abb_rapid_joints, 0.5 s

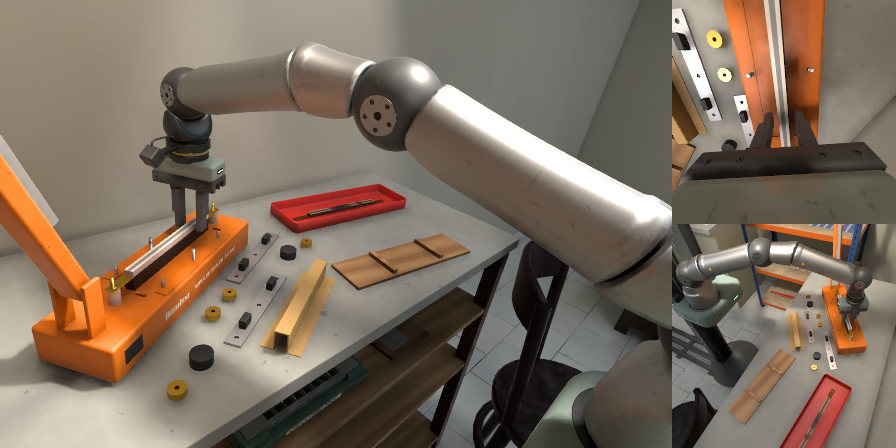R joints -16 65 -9 41 8 75 -112, 738 161 97, -1 0 -100, 85 53 0, 30. Torso joints 546. Base. Camera 107 484 465, 59 -67 -45, -70 -71 13
MoveAbsJ [-16.0,65.3,-8.8,40.6,8.3,74.8,-111.7], vmax, fine, tool0;
g_MoveTo 30.0;
Set_torso [545.9];
Set_base [0.0,0.0,0.0];

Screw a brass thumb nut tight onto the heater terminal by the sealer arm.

MoveAbsJ [-18.7,56.8,-7.7,53.6,6.9,70.2,-115.0], vmax, fine, tool0;
g_MoveTo 34.0;
Set_base [-0.2,0.0,0.0];
